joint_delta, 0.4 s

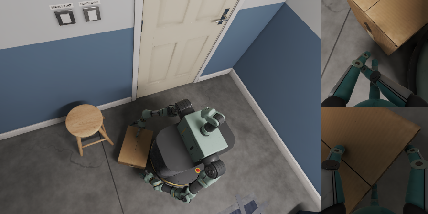R joints -13 17 19 62 76 -56 83, 281 -390 127, 44 27 -86, -41 -79 -46, 142, tips 0 -82 147, 71 40 146, -71 41 146. L joints 21 19 -73 57 -105 17 -131, 382 25 144, 27 -60 -75, -75 -62 23, 30, tips 0 -34 130, 13 -13 155, -16 -8 155. Torso joints 21. Camera 563 161 1931, -30 -35 -89, -91 39 15

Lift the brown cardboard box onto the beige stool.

R543489464495461485519500t500500500i500500501m500500500 L492470521439606503363499t500500500i500500500m500500500
